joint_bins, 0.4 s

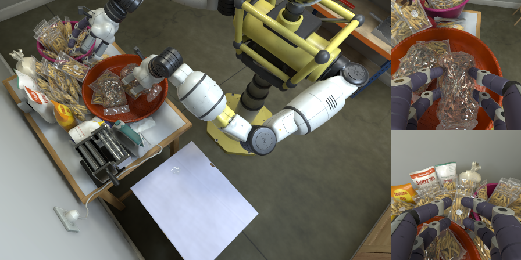R joints 85 66 -59 118 -130 97 -23, 788 -598 362, 68 -34 -65, -45 -89 -1, 21, tips 29 -21 235, 29 26 235, -29 31 235, -29 -26 235. L joints 82 -9 -62 78 -105 79 -95, 647 -380 255, 4 -60 -80, -100 -8 0, 63, tips 30 43 235, 29 -45 235, -29 -44 235, -29 43 235. Torso joints 357. Camera 1039 281 1210, -37 -25 -90, -69 72 8

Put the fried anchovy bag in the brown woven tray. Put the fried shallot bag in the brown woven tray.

128 129 128 128 128 127 128 3 128 134 128 128 121 128 128 123 128 128 134 128 121 129 122 129 124 120 127 75 128 128 128 128 128 128 128 128 128 128 128 128 128
